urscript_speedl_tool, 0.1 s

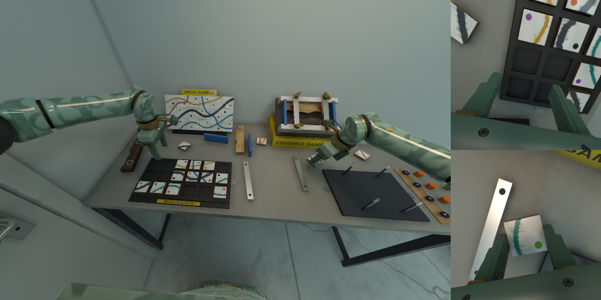R 379 476 404, -12 97 22, 88 1 47, 45. L -257 433 416, 0 100 -1, -7 -1 -100, 64. Base. Head 5 46. Camera 536, 0 72 69, 100 0 0

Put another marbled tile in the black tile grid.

speedl(in_tool([0.029, -0.270, 0.000, 0.14, -0.02, -0.46]), a=5) # right
rq_move(174) # right
speedl(in_tool([0.000, 0.000, 0.000, 0.00, 0.00, 0.00]), a=5) # left
rq_move(107) # left
set_base([0.000, 0.000, 0.00])
set_head([0.00, 0.00])
